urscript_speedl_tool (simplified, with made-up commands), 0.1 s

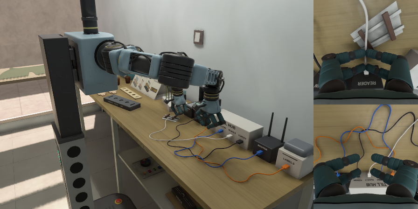R 215 472 899, 0 100 0, -50 0 87, 20, tips 19 -18 109, 19 18 109, -19 18 109, -19 -18 109. L 126 580 1270, 9 100 4, -42 0 91, 0, tips 19 6 110, 19 -7 110, -19 -7 109, -19 6 109. Base. Camera 602, -1 37 93, 100 2 0

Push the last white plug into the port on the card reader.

right: speedl(in_tool([0.000, 0.000, 0.000, 0.00, 0.00, 0.00]), a=5)
right: rq_move(209)
right: set_thumb([0.000, 0.000, 0.000])
right: set_index([0.000, 0.000, 0.000])
right: set_middle([0.000, 0.000, 0.000])
right: set_ring([0.000, 0.000, 0.000])
left: speedl(in_tool([-0.022, -0.001, 0.001, 0.00, 0.00, 0.00]), a=5)
left: rq_move(255)
left: set_thumb([0.000, 0.000, 0.000])
left: set_index([0.000, 0.000, 0.000])
left: set_middle([0.000, 0.000, 0.000])
left: set_ring([0.000, 0.000, 0.000])
set_base([0.000, 0.000, 0.00])
